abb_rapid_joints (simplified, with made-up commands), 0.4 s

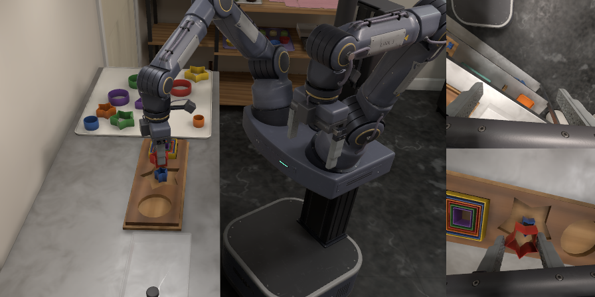R joints -22 49 0 71 -20 69 45, 549 -43 92, -1 0 -100, 25 97 -1, 46. L joints -16 0 -17 88 -20 92 -2, 372 328 291, 0 0 -100, 0 100 0, 110. Torso joints 438. Base. Camera 953 841 833, -46 -66 -60, -84 54 4
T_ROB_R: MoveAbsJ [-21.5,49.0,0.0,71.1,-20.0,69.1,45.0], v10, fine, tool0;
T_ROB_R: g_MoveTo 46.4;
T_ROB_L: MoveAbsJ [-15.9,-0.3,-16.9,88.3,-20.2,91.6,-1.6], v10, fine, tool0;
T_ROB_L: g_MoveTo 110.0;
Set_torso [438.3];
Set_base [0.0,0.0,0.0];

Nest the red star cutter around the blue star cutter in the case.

T_ROB_R: MoveAbsJ [-21.9,50.5,0.0,70.7,-20.0,67.8,45.6], v40, fine, tool0;
T_ROB_R: g_MoveTo 41.0;
Set_base [0.0,-0.1,0.0];
